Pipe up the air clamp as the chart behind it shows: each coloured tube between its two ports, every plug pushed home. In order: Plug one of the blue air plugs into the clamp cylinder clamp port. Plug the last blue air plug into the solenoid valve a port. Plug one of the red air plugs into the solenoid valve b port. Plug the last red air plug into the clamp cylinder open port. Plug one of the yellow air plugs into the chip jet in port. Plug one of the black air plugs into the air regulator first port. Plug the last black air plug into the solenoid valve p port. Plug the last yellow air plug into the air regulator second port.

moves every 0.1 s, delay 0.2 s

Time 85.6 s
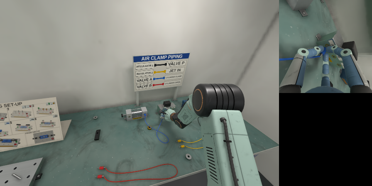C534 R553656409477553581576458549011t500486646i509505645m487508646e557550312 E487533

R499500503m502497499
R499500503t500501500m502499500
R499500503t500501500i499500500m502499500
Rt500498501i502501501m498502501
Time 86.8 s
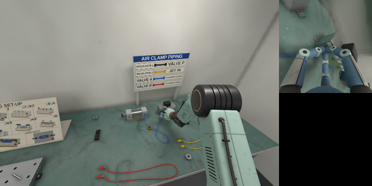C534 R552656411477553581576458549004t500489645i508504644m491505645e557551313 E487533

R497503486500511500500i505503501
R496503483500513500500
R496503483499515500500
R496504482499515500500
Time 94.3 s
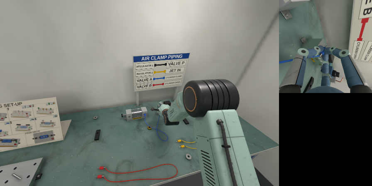C534 R546642413497540592561428533006t500486646i504502642m488507646e547545308 E487533

R503512503501499499500
R504510501
R503507501
R503507500
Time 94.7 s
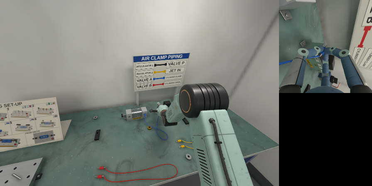C534 R544646417495538592556424534006t500486646i504502642m488507646e546550312 E487533

R502507500
hold
hold
Rt501503499m502490497
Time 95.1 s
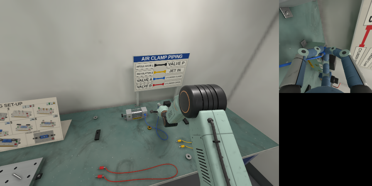C534 R545648417495537593556424533006t500487646i505504643m489509646e547551314 E487533

Rt501502499i500499500m502492498
Rt501501499i501500500m501493498
Ri501500501
Rt500501500i501500501m500494499
Ri501500501
Rt500501500
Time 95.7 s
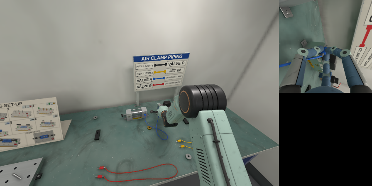C534 R545648417495537593556424533008t500486646i506505643m490509646e547551314 E487533

Ri502500501m501496498
hold
R499504500m501495499
hold
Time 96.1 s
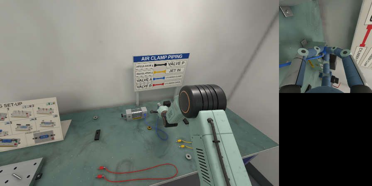C534 R545648417495537593556424533009t500486646i507506644m490510646e547551314 E487533

R499504500501499499500
R499504500502499497500
R499505500502499497500
R498504500502499497500m501495499
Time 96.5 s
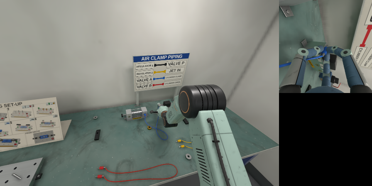C534 R545648417494536593555423533010t500486646i509506645m490511646e547552314 E487533

R499504500
R499504500500500498500
R499504500500500499500i499498500
hold
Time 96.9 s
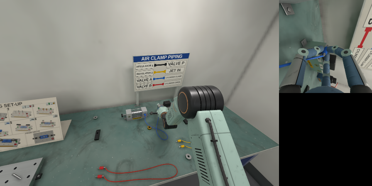C534 R545649417495533594551420531011t500486646i510507645m489510647e547553315 E487533

hold
hold
hold
Rt500502499i496497498m504495497
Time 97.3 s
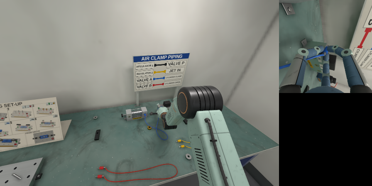C534 R544649417495533594551419531012t500486646i511507646m489509647e546553315 E487533

R500502500t500505498i492495496m507493496
R499496496499500501500i492494496m508493496
R500490490499500503500m507493496
R507491480498499508500i493496496m506495496
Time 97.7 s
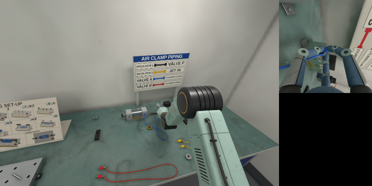C534 R544649417495533594551419531011t500487646i511507646m489509646e546553315 E487533

R515496472497499511500t500503499i494497498m505496497
R519499468497499513500i494497497
R519501468498499513500t500504498i493496496m507495496
R517504472498499513500t500506498i492496496m508494496
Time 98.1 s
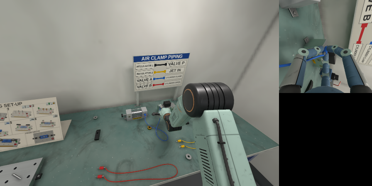C534 R547646409491535593558426533010t500486646i511506646m489508646e550547311 E487533

R514509475497499513500
R510516483497499512500
R506522490497499511500t500504498i494497497m506496497
R503523496498499509500
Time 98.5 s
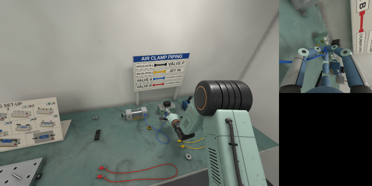C534 R554648396483535592572440536010t500487646i510506646m489507647e557545308 E487533

R501519499499499506500t500503499i495497498m505496498
R500511500499499503500
R500504500
R500502500500500501500
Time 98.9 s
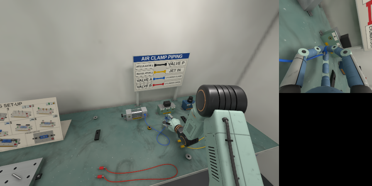C534 R556657393476535591578452539010t500486646i511506646m489507647e561552313 E487533

hold
Rt500503499i496498499m504497498
Ri497498499
Rt500502499i497499499m503498498
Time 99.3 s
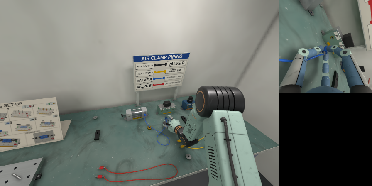C534 R556659393476535590579453539010t500486647i511506647m489507647e561553314 E487533

hold
hold
R499500509501501500500t500505498i494497497m506496497
R497500517502501500500t500506498i493496496m507495496
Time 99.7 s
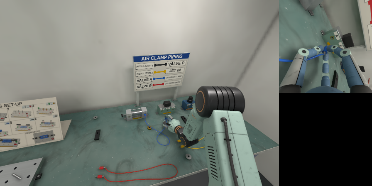C534 R556658393476535590579453539011t500486647i511506647m488507647e561553314 E487533

R495500521503501501500m508495496
R495500521503500501500
R496500519503500501500
R497500517
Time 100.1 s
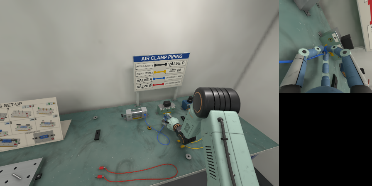C534 R555658399477532592580453537010t500487647i510506647m489507647e560556316 E487533

R498500512501501500500
R499500507
R500501503
R500501502
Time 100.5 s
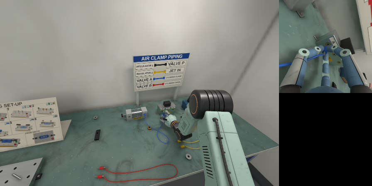C534 R553658406477530593580452536010t500487647i510506647m489507647e559559318 E487533

R500501503
R499501503
R499500504
R499500505t500506497i492496496m509494496
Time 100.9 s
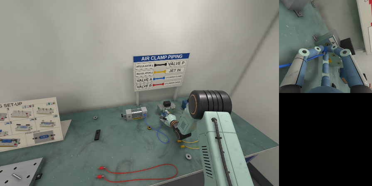C534 R553659408477530593580452535010t500487647i510506647m489507647e559560319 E487533

R499500505t500507497i492496496m510494495
R498500506i491496496
R498500507i492496496
R498501507
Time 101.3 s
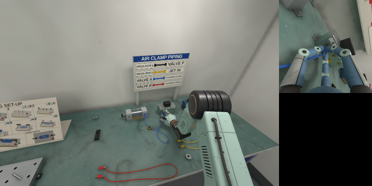C534 R553659408477530593580452535009t500486647i509505646m488507647e559560319 E487533

R498501507
hold
hold
R498501503
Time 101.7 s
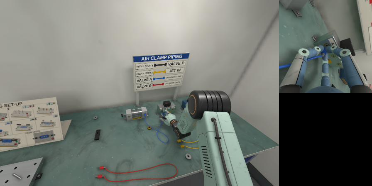C533 R553658409477530593580452535008t500486647i508504645m488506647e558560319 E487533

R499501501
R499501500
R500501499
R500501499
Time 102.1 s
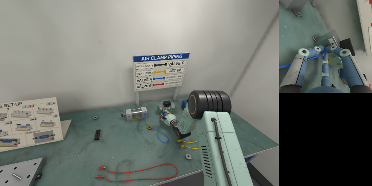C534 R553658409477529593580452535008t500486647i508504645m488507647e559560319 E487533

Rt500506497i495498498m508495496
hold
hold
hold
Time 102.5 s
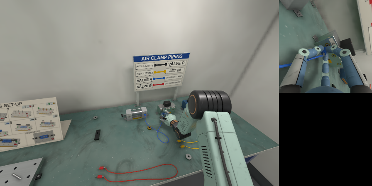C534 R553659408477529593580452535009t500486647i509504645m488507647e559560319 E487533

R500500499503501501500
R500499499505502502500
hold
R499499501501500500500
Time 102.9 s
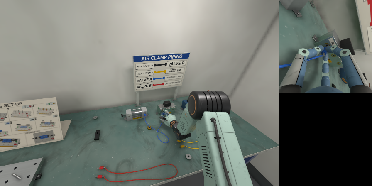C534 R553659408478527594581452533009t500486647i509504646m488507647e559560319 E487533

hold
R500500502
R500500503
R499500503
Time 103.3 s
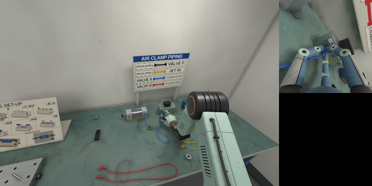C534 R553658408478525594582452532009t500486647i509504646m488507647e558561320 E487533

R499500503
R499501503
R499501503m509495495
R499500504t500507497i493497497m510494495
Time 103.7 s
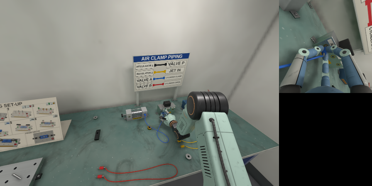C534 R553658409478525594582452532009t500486647i509504645m488507647e558562320 E487533

Rt500508496
hold
hold
Rt500512494i487493493m516490490
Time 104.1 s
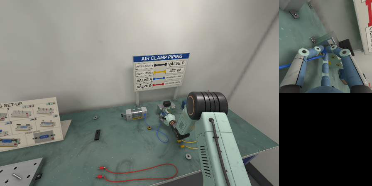C534 R552658410478525594582452532008t500486647i508504645m488507647e558562320 E487533

Rt500518490i480489486m524486484
Rt500520489i478488485m525485482
R500501503
R499501504i479489485
R499500505
R499500505
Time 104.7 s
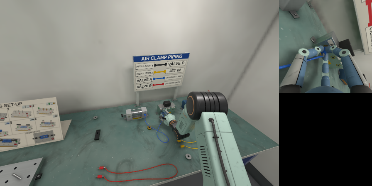C534 R553658410478525594582452532007t500487647i507503645m489507647e558562320 E487533

R499500506
R498501507
R498501508
R498501509
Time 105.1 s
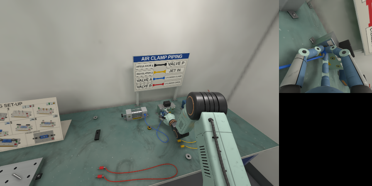C534 R552658412478525594582452532007t500487647i507503644m489506647e558562321 E487533

R498501509
R498501507
R499501507
hold
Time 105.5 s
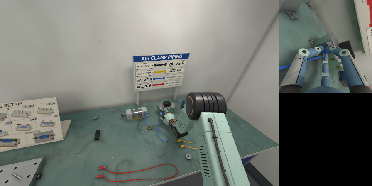C534 R552658413478525594582452532007t500487647i507503644m489506647e557563321 E487533

hold
R499501503t500517491i482491488m523487485
R500501500t500507495i493497495m511494492
Rt500496499i507505501m498501498
R500501500t500492500i511507502m493504500
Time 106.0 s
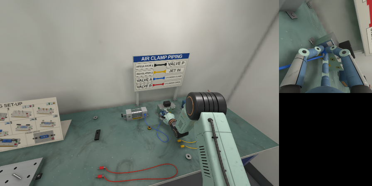C534 R552658412478525594582452532007t500487647i507503644m489506647e558563321 E487533

R501501497t500492501i512508503m492504501
R502501493m493504501
R503501492t500498500m497502500
R503501492t500505500i496498500m505498500
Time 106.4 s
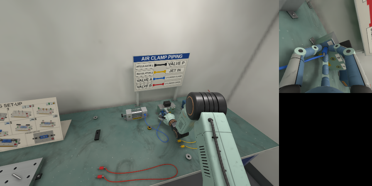C534 R552658411478525594582452532025t500479647i517510646m482510647e558563320 E487533

R502501492499500500500i496497500m504498500
R502502492t500505500i495497500m504497500
Rt500505500i495497500m505497500
Rt500505500i495497500
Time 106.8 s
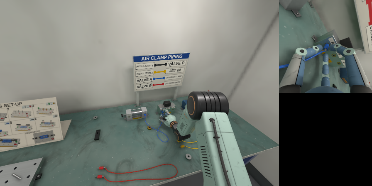C534 R553659408478526594582452532021t500482647i516509647m484510647e559562320 E487533

Rt500505500i495497500m505497500
Rt500505500i495497500m505497500
R500499501t500506500i495497500m505497500
R500499502t500506499i494497499m505497499
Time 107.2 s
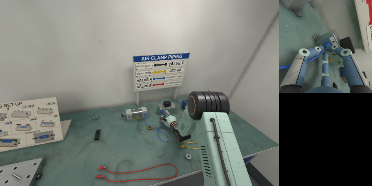C534 R554659407478526594582452532010t500487647i511506647m489506647e559561320 E487533

R499500504t500502499i494496499m505497499
R499500506t500503498i497498498m502499499
R499501508t500508497i491495495m507496496
R498501510t500513494i485492491m513493492
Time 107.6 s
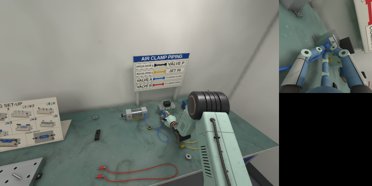C534 R553659407478526594582452532004t500489648i509505648m492504647e559561320 E487533

R497501512t500516491i481489488m517491488
R496502515
R496502517t500516492i482490489
R496502519t500516492
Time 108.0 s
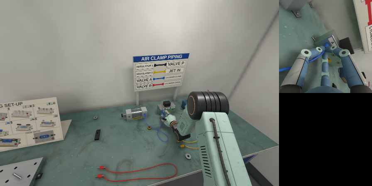C533 R553658409478525594582452532002t500490647i508504646m492503646e558562321 E487533

R495503520
Rt500516492i484491491m518493490
R496504516t500510494i491495495m512497494
R497504513t500498498i503502500m499504499
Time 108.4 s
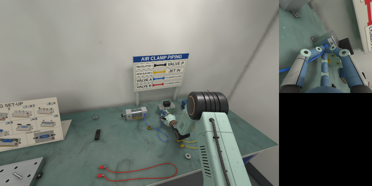C533 R553658410478525594582452532003t500489648i507503644m491502646e558562322 E487533

R498504510t500490499i512507502m491509501
R499503506t500489500i513508503m489510501
R500503500t500489501i515509505m489509502
R501501494t500495500i507504502m495504501
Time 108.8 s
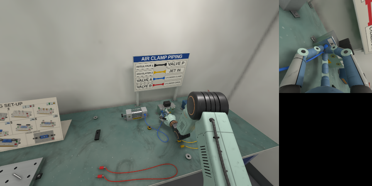C534 R553658410478525594582452532013t500483646i511506644m487507645e558562320 E487533

Rt500499500i502501501m499500501
R500500498t500501500i499500500
R500500500m501499500
Rt500501500
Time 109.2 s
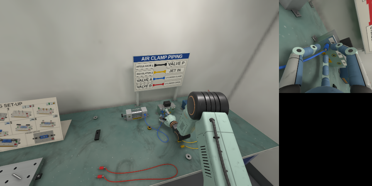C534 R553659408478526594582452532031t500476647i521512647m480512647e559562320 E487533

R500498499
R501491493500499500500
R500482486500498499500
R494478476499494499500
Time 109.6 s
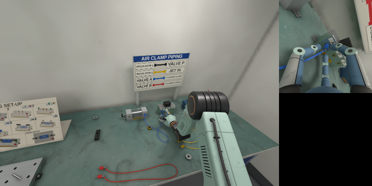C534 R553658408478526594582452532029t500477647i520512647m481511647e559561320 E487533

R485480468498490499500
R477487463497487499500
R470494462497485499500
R467498462496484499500
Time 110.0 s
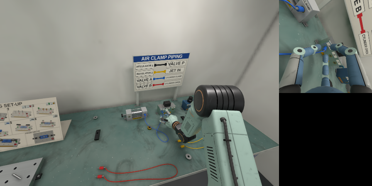C534 R548650396468528591577451542029t500477647i520512647m481511647e559552313 E487533

R465500462496483499500
R465500462497483498500
R465500461497483498500
R465500462497483498500
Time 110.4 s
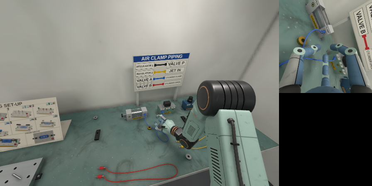C534 R534649379449534579564453561029t500477647i520512647m481511647e558545308 E487533

R465501463497483498500
R465500463497483498500
R464500462497483497500
R464500462498483497500
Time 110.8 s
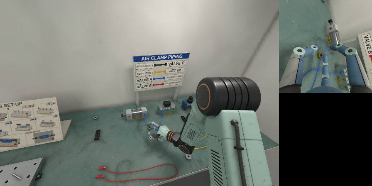C534 R518649362433539563545454576029t500477647i520512647m481511647e554541304 E487533

R465500462498483497500
R464500462498483497500
R465500463498484497500
R464500462498483497500
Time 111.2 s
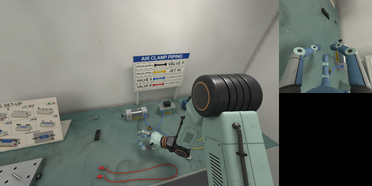C534 R502649345422544544523455586029t500477647i520512647m481511647e549537300 E487533

R464500462498483497500
R465500463499484497500
R465500463499484496500
R463503465499484496500
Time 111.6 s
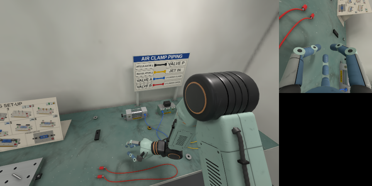C534 R486649328416549523499456590029t500477647i520512647m481511647e542534296 E487533

R462508468500485497500
R463515475500488498500
R465520483499492499500
R474518491499496499500
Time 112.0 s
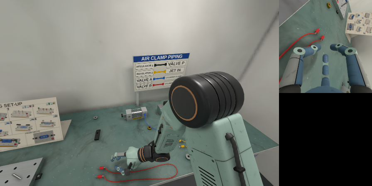C534 R469652313415553504477457587029t500477647i520512647m481511647e532533293 E487533

R483514496500498499500
R493508500
R498504500
hold
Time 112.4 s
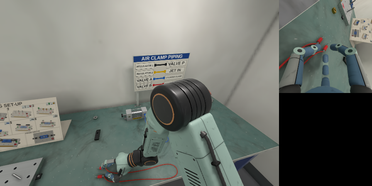C534 R459659309416555498471458586029t500477647i520512647m481511647e523539296 E487533

hold
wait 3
R494500504500497498500t500501500i499499500m501499500
R487500508500495496500
R484500509500494495500
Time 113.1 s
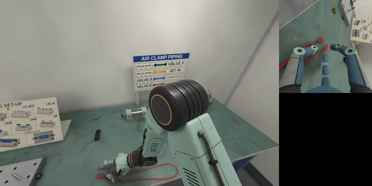C534 R459660309416555498471458586029t500477647i520512647m481511647e522540297 E487533

R484501509500494495500
R486505508501495496500
R489510506501496497500
R493511503
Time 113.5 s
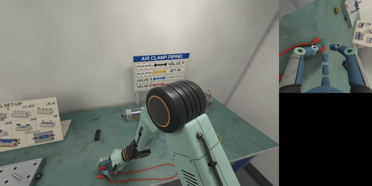C534 R453660313421560491461461583027t500478647i519511647m482511647e520540296 E487533

R497510501
R499508499
R500505499500500500500
R500502500
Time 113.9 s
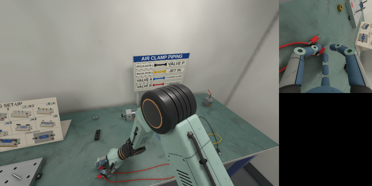C534 R450665314423562489457461581027t500478647i519511647m482511647e517544298 E487533

hold
hold
Rt500504501i495497500m505497500
hold
Rt500504501i495497500m505497500
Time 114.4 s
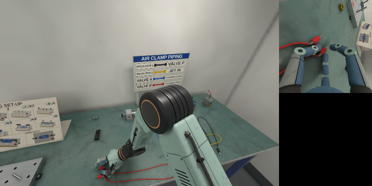C534 R450666314423562489457461581026t500480646i519511647m482510647e516545299 E487533

Rt500505500i495497500m504498500
Rt500504498i495497498m505497498
Rt500504498m505496497
Rt500505498i496498498m506495497
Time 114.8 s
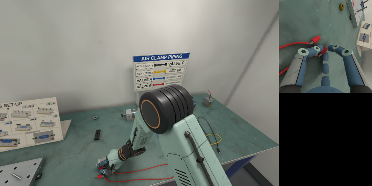C534 R450666314423562489457461581014t500485647i513507647m487508648e516545299 E487533

R500501500
hold
R500501500
R500501500
